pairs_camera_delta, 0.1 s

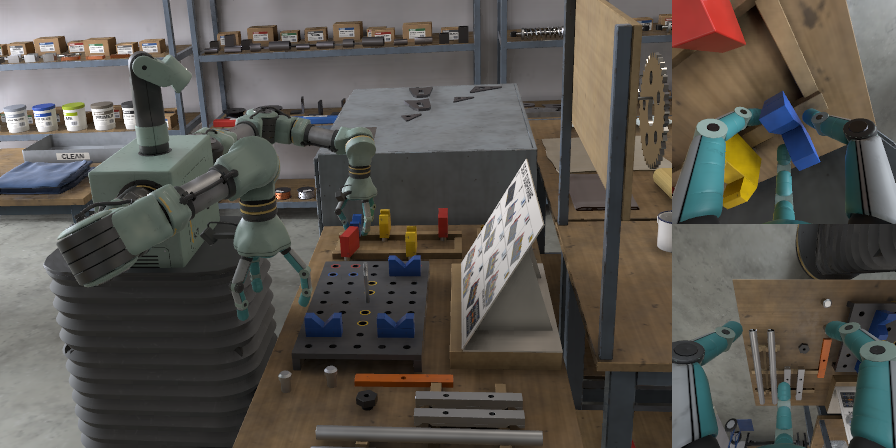R -115 126 1402, 6 93 36, 61 -32 72, 104, tips 0 -60 146, 52 30 147, -52 30 147. L 66 8 2310, 1 93 36, -99 -4 13, 50, tips 0 33 146, 28 -16 146, -29 -17 147. Base. Camera 867, -7 -93 -35

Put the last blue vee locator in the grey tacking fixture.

R: position x=+0 y=+0 z=+0 rotation rx=+0.1 ry=+0.0 rz=+0.0 grip=+1 thumb thumb_x=+0 thumb_y=+0 thumb_z=+0 index index_x=+0 index_y=+0 index_z=+0 middle middle_x=+0 middle_y=+0 middle_z=+0 | L: position x=+0 y=+0 z=+0 grip=-10 thumb thumb_x=+0 thumb_y=-5 thumb_z=+0 index index_x=-4 index_y=+2 index_z=+0 middle middle_x=+4 middle_y=+3 middle_z=+0 | base forward=+0 left=+0 turn_left=+0.0
